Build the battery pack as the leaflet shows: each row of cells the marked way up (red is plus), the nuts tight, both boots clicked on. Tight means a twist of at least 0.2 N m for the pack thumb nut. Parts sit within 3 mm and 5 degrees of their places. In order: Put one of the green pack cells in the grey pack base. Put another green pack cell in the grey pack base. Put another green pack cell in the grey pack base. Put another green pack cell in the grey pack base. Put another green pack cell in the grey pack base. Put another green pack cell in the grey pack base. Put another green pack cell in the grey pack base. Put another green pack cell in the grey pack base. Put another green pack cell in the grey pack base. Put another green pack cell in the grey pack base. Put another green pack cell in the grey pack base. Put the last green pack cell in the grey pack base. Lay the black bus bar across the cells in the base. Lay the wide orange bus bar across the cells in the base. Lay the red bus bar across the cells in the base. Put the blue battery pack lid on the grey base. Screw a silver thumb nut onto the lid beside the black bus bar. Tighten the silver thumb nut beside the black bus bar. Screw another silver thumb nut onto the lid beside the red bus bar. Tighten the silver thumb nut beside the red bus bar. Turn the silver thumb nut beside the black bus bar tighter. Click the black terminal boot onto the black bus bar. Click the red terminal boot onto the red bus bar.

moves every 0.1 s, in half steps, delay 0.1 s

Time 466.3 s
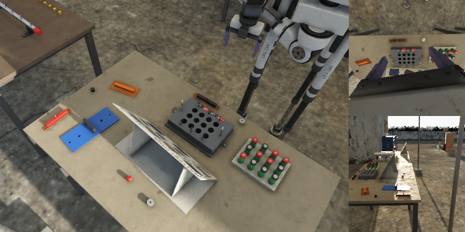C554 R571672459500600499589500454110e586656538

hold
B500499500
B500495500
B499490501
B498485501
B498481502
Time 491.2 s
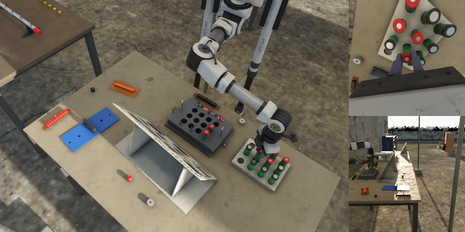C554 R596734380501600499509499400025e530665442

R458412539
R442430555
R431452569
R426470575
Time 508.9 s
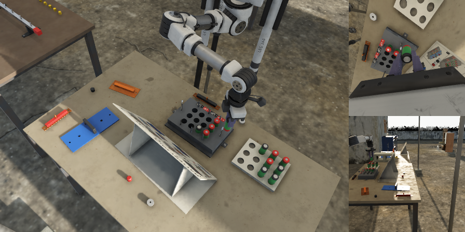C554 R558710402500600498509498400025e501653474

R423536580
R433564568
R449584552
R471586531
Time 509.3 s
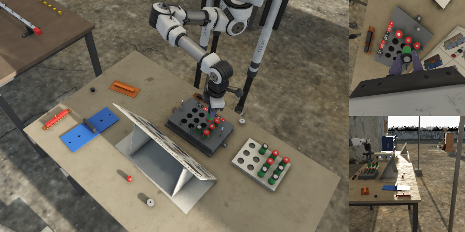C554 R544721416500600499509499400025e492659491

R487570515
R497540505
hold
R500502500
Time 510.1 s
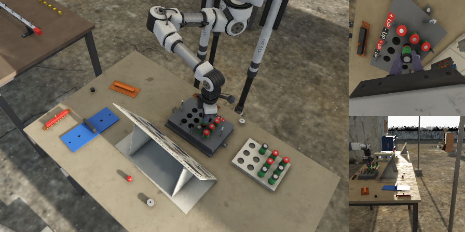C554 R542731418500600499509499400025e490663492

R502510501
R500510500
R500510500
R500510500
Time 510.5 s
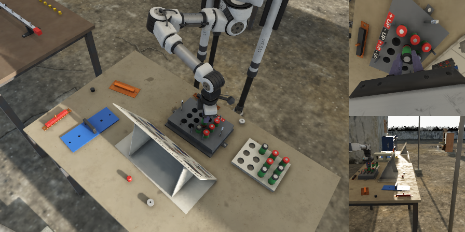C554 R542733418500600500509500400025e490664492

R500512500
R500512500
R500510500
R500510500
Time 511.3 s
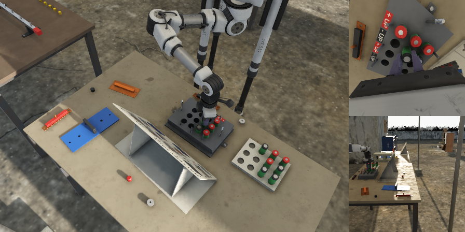C554 R542738418500600499509499400025e490666491

R500510500
R500512500
R500512500
R500510500
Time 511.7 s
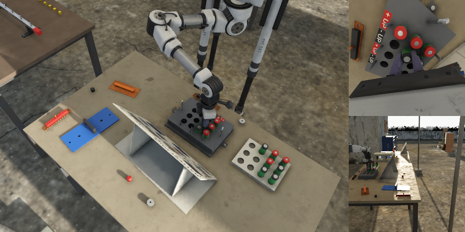C554 R542740418500600500509500400025e490668491

R500510500
R500510500500500500514
R500506500500500500509
hold
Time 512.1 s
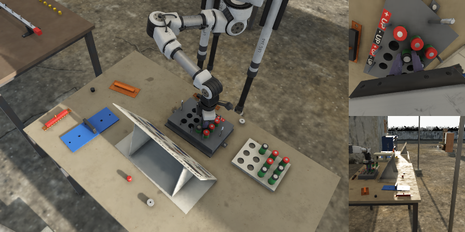C554 R542742418500600500509500400025e490668491

hold
hold
hold
hold
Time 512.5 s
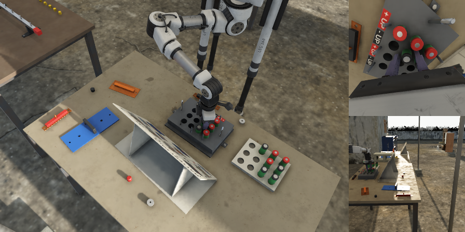C554 R542742418500600500509499400034e490668491

hold
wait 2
R500474500500500500504
R504444498
R520418489
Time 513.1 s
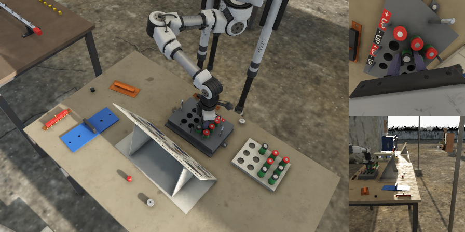C554 R542741418500600500509500400034e490668491

R542414481
R571430464
R592458454
R606484449
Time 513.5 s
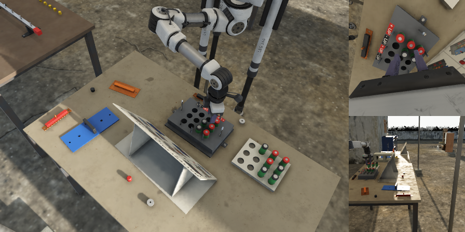C554 R553724413500600499509499400038e496659481

R609498449
R609510449
R607516447
R607522447
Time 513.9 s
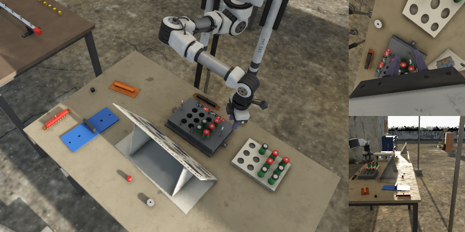C554 R575724403500600500509500400038e509659461

R607522447
R606526449
R601528453
R576536465
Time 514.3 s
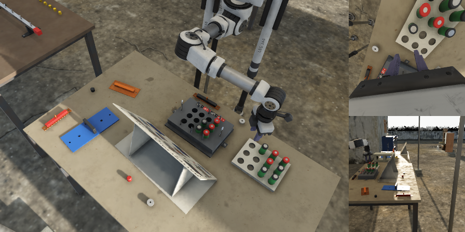C554 R594728394500600500509500400038e522661449

R545540477497500501500
R517528490
R505512496
hold
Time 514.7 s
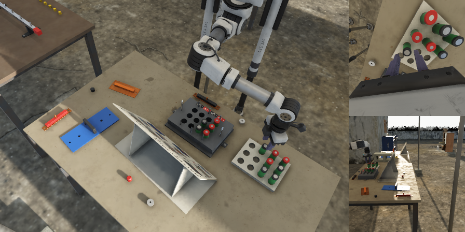C554 R605735389500600500509500400038e532665441

hold
hold
R499508502
R499518502
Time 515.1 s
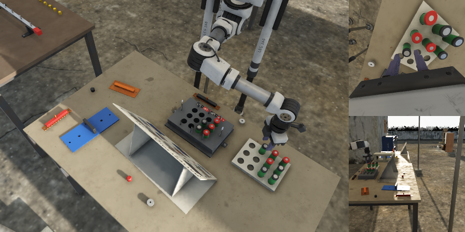C554 R605735389500600499509499400038e531666441

R499530502
R500534500
R500530500
R500520500
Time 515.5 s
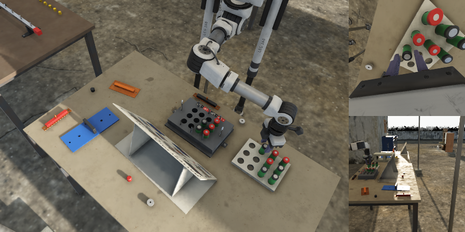C554 R605742389500600499509499400038e531669441

R500510500
R500504500
hold
R500500500500500500462
hold
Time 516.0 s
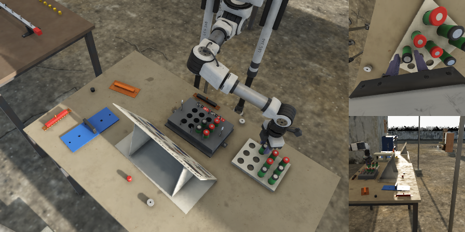C554 R605743389500600499509499400038e531669441

hold
hold
hold
hold
hold
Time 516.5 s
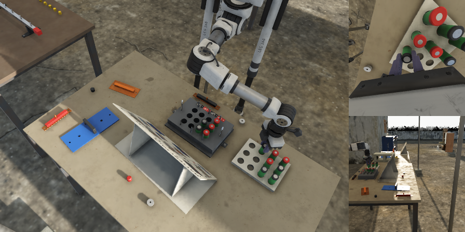C554 R605743389500600499509499400025e531669441

hold
R497470501
R493440503
R474414516
R453412533
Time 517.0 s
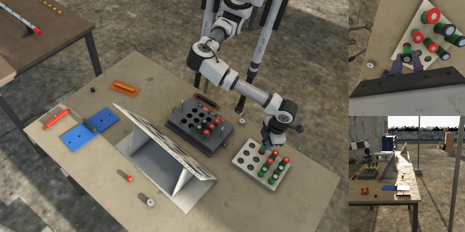C554 R603733390500600499509499400025e529664443

R428422548
R414440557
R405458563
R402470568503500499500
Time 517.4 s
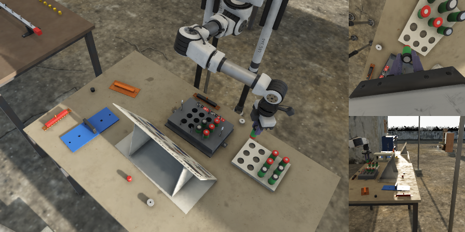C554 R589721399500600499509499400025e519657452

R399478569
R399484569
R399494569
R399508569
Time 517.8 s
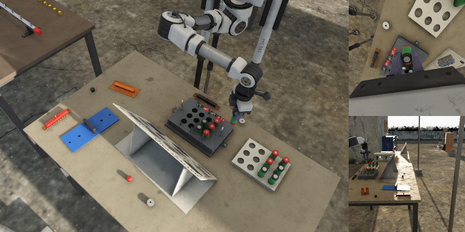C554 R569717412500600499509499400025e503655471

R405532563
R418554555
R445566537e470544554
R473564518e483538525
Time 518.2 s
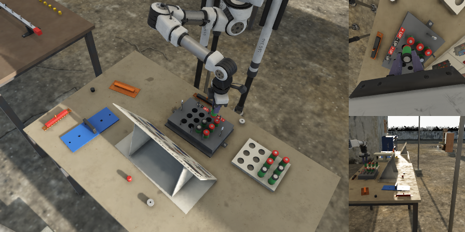C554 R550726425500600499509499400025e490661494

R492540504500500500500
R499516502
hold
hold
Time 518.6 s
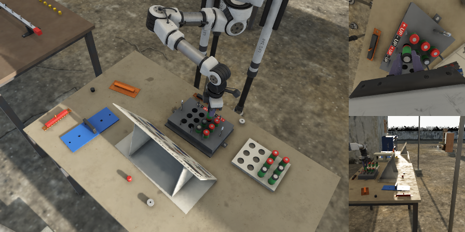C554 R549731426500600499509499400025e490663495

hold
R500502500
R500506500
R500510500
R502512501
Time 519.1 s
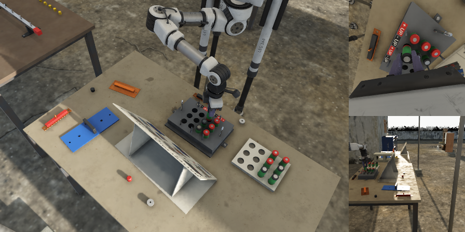C554 R549732426500600499509499400025e490664494

R502512501
R500510500
R500510500
R500510500
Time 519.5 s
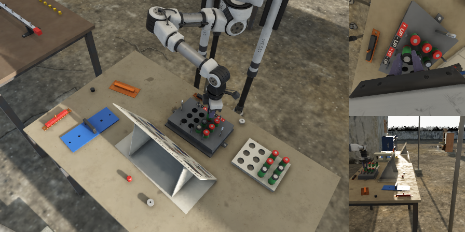C554 R549735426500600499509499400025e489665494

R500512500
R500510500
R500510500
R500510500
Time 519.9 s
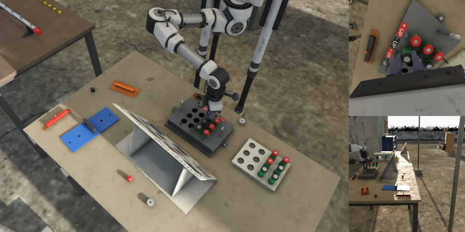C554 R549737426500600499509499400025e489666494

R500512500
R500512500
R500510500
R500510500
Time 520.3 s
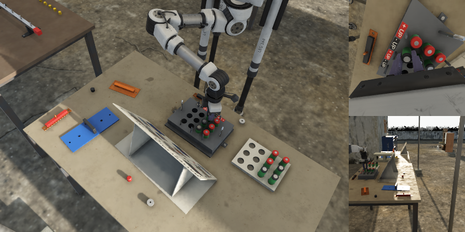C554 R549739426500600499509499400025e489667494

R500510500
R500510500
R500510500
R500510500500500500515
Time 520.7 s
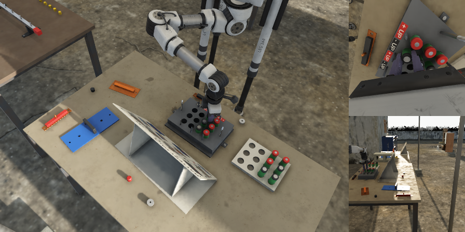C554 R549741426500600499509499400025e489668493

R500506500500500500509
hold
hold
hold
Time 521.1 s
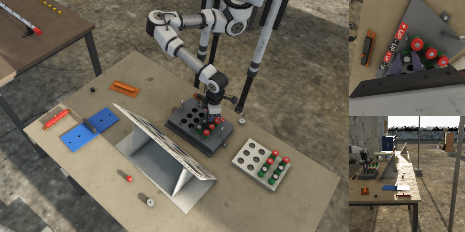C554 R549742426500600499509499400033e489669493

hold
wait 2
R500474500
R503446499500500500504
R516424484
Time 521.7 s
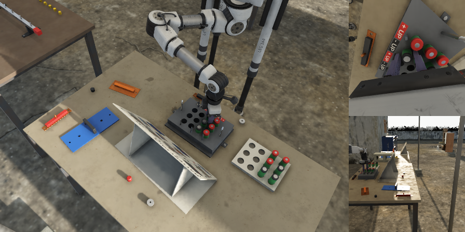C554 R549739425500600499509499400034e489666494

R534420468
R556436444
R573460429
R583482422
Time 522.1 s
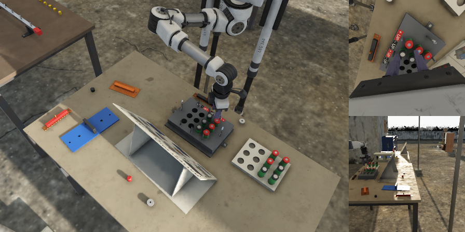C554 R555726420500600499509499400038e493661486

R586494418
R586502418
R586506418
R586510418
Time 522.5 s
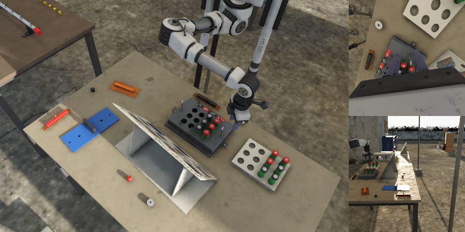C554 R572723404500600500509500400038e505660465

R586510418
R586510418497500501500
R583512419
R582520420
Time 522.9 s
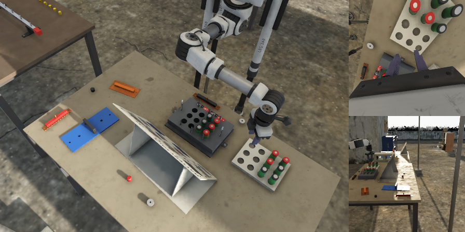C554 R590725388500600500509500400038e522662448

R576530426
R555544445
R529548469
R508534488
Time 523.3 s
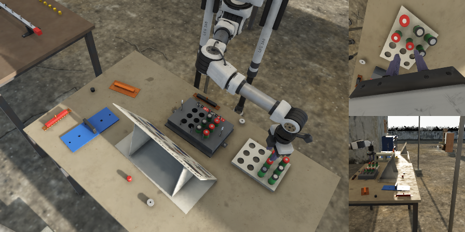C554 R606732373500600500509500400038e541668436

R502514497
hold
hold
hold
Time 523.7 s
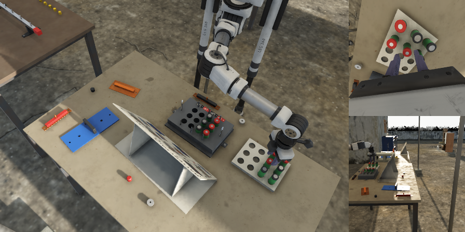C554 R606735372500600499509499400038e542669436

hold
R498510499
R498520499
R498532499
R498534499
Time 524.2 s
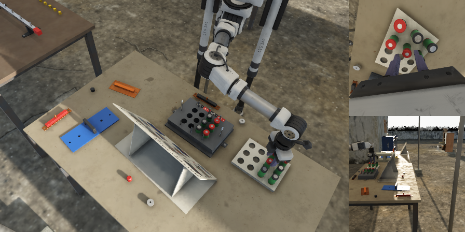C554 R606738372500600500509500400038e542671436

R500530500
R500520500
hold
hold
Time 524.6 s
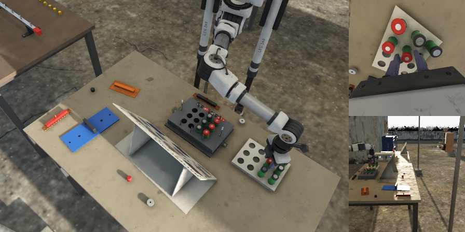C554 R606743372500600499509499400038e542673436

R500500500
R500500500500500500462
hold
hold
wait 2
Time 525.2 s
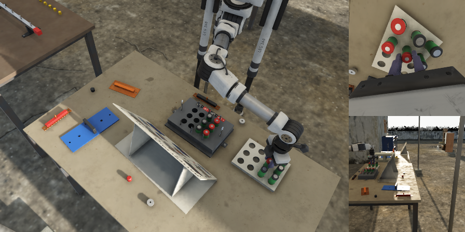C554 R606743372500600499509499400025e542673435

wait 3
R500474500
R496444502
R484414509
R470402518
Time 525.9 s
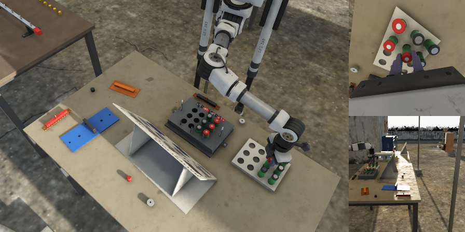C554 R606736372500600499509499400025e540668437

R448406530
R431420540
R415438548
R409452554
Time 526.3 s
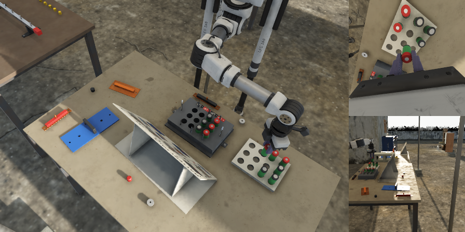C554 R596720377500600499509499400025e532661442

R404466558
R401474558
R400480557
R399486559
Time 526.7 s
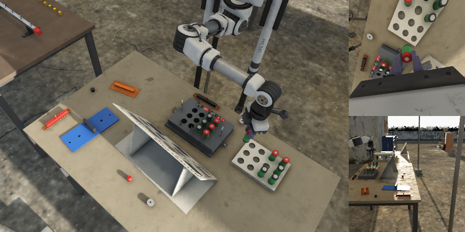C554 R575711390500600499509499400025e512655460

R400492560
R400496560
R400502560503500499500
R400510560
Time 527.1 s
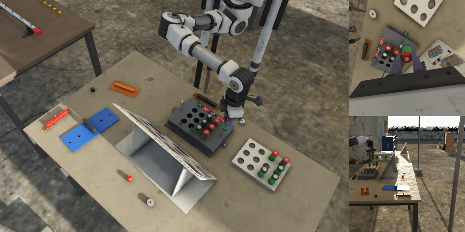C554 R557710400500600499509499400025e502655473

R402524557
R408538553
R422562546
R438578537
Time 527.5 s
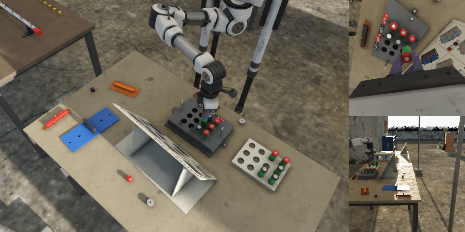C554 R537714411501600499509499400025e492658490

R462578523
R480566511
R495538504
R499514502
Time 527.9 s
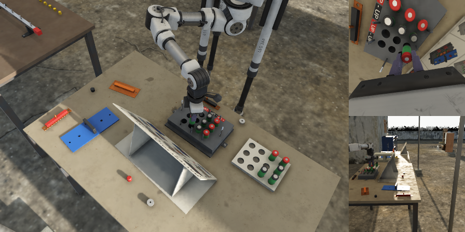C554 R528730417500600500509500400025e488667498

hold
hold
R500502500
R500506500
R500510500
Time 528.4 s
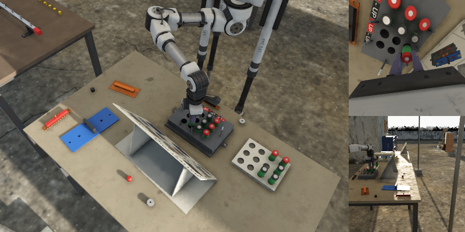C554 R528731417500600500509500400025e488667498

R500512500
R500512500
R500510500
R500510500
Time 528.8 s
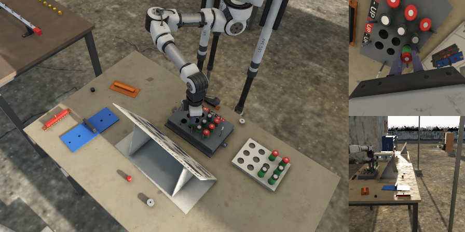C554 R528734417500600500509500400025e488668498

R500510500
R500512500
R500510500
R500510500
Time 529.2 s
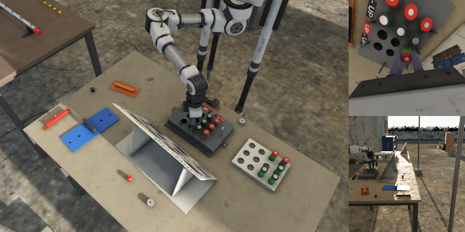C554 R528736417500600500509500400025e488669498

R500510500
R500512500
R500512500
R500510500
